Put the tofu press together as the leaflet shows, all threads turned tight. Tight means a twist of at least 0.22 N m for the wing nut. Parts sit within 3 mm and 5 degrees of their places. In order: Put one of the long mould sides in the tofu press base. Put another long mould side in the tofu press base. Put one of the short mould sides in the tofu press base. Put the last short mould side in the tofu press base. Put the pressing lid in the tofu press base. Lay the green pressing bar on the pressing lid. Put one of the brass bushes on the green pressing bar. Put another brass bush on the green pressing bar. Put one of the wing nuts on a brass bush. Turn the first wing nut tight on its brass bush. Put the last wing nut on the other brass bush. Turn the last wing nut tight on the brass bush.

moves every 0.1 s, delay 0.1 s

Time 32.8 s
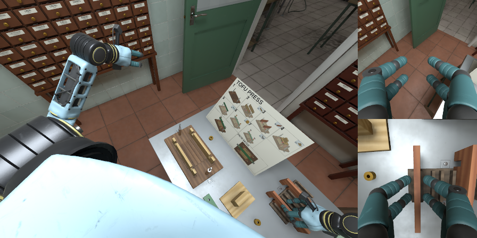C558 R615669252486597522586500551019t519482631i519517631m481518631r481482631e579602178 L454588388527562574594500465034t519525631i519475631m481475631r481525631e406595292 E528558

hold
hold
hold
Rt500505500i500494500m500494500r500506500
hold
Rt500505500m500494500
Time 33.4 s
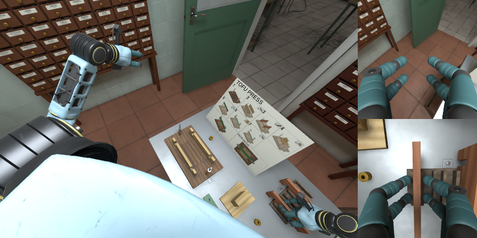C558 R615672252487597522586500551017t519483631i519517631m481517631r481483631e579602179 L454588388527562574594500465034t519525631i519475631m481475631r481525631e406595292 E528558

Rt500505500i500494500m500494500r500506500
Rt500501499i500498499m500497499r500502499
Rt500505497i500491496m500492496r500508496
Rt500509496i500486493m500486493r500514493
Rt500511495i500483492m500483492r500517492
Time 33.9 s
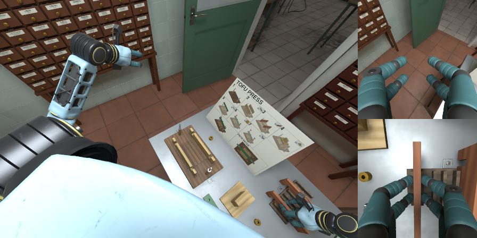C558 R615672252487597522586500551009t519487631i519512631m481512632r481487631e579602179 L454588388527562574594500465034t519525631i519475631m481475631r481525631e406595292 E528558

R499497499t500510496i500484493
R499485499
R499471499
R500460499e503494493
R500457499e503494493
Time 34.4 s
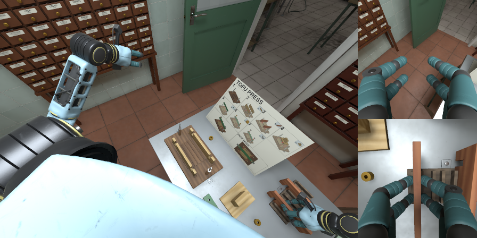C558 R615670252487597522586500551007t519488630i519511631m481511631r481488631e579602178 L454588388527562574594500465034t519525631i519475631m481475631r481525631e406595292 E528558

R500468499
R499481499
hold
hold
hold
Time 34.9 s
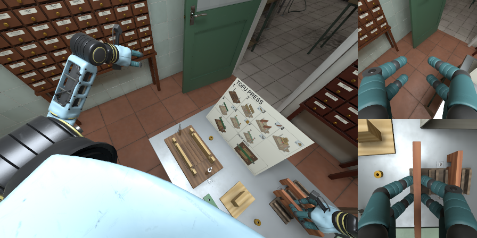C558 R615657252487597522586500551007t519488630i519511631m481511631r481488631e580600176 L454588388527562574594500465034t519525631i519475631m481475631r481525631e406595292 E528558

R500500499
B498503505
B494512518
B487524536
B481534552
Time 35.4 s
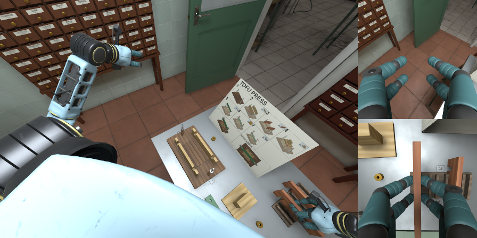C558 R614658252486596523586500551007t519488630i519511631m481511631r481488631e578600175 L453587388527562574594501465034t519525631i519475631m481475631r481525631e405595293 E528558

B477540561
B477540561
B480535553
L505498497500500500500 B486525539
B493513520
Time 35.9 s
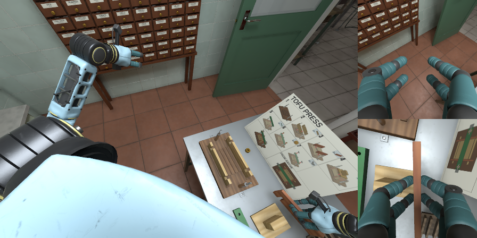C558 R616656251488597522586499551007t519488630i519511631m481511631r481488631e584600174 L455588387528561574594499465034t519525631i519475631m481475631r481525631e411595292 E528558

hold
hold
hold
hold
hold
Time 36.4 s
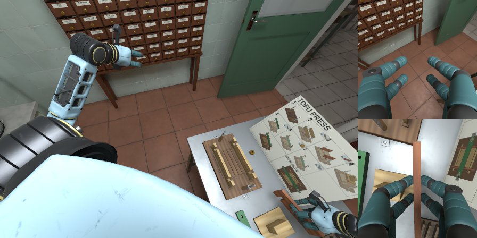C558 R615658252486597522586500551007t519488630i519511631m481511631r481488631e578600176 L454587388527562574594500465034t519525631i519475631m481475631r481525631e404595292 E528558

hold
hold
hold
hold
hold
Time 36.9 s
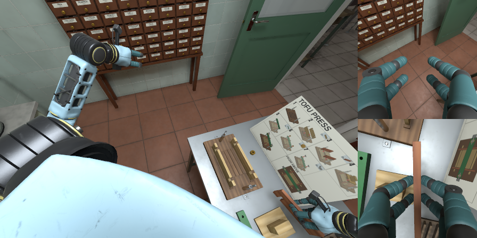C558 R615657252487597522586500551007t519488630i519511631m481511631r481488631e580600176 L454588388528562574594500465034t519525631i519475631m481475631r481525631e406595292 E528558

hold
R492494508500499500500
R484488518500497500500
R472480534500493500500
R462473548500487500500
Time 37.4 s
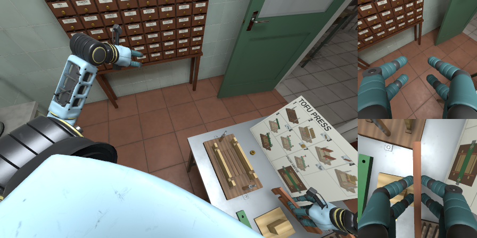C558 R613656254486597522585500552007t519488630i519511631m481511631r481488631e580600177 L454588388528562574594500465034t519525631i519475631m481475631r481525631e406595292 E528558

R453470558500480500500
R448469564500473500500
R446470566501467500500
R444472568501463501500
R444476569501458501500
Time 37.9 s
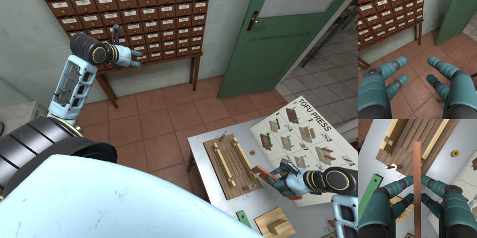C558 R593644279481597516564500577007t519488630i519511631m481511631r481488631e589604193 L454588387528562574594500465034t519525631i519475631m481475631r481525631e406595292 E528558

R443481571500455501500e511497591
R442488572500451500500e503490595
R443497571501449500500
R448511564501452500500
R456525554501458500500
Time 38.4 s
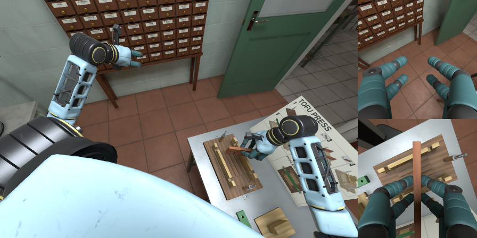C558 R571640307474597500505501600007t519488630i519511631m481511631r481488631e592603228 L454588387528562574594500465034t519525631i519475631m481475631r481525631e406595291 E528558

R469534537501470500500
R482536521502482500500
R493526508
R498515501
hold
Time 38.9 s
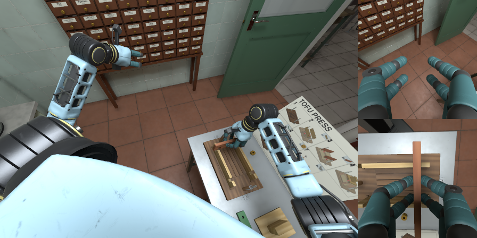C558 R561651319476597492472501596007t519488630i519511631m481511631r481488631e585599247 L454588387528562574594500465034t519525631i519475631m481475631r481525631e406595291 E528558

hold
hold
hold
R501500500
R501501501501500500500
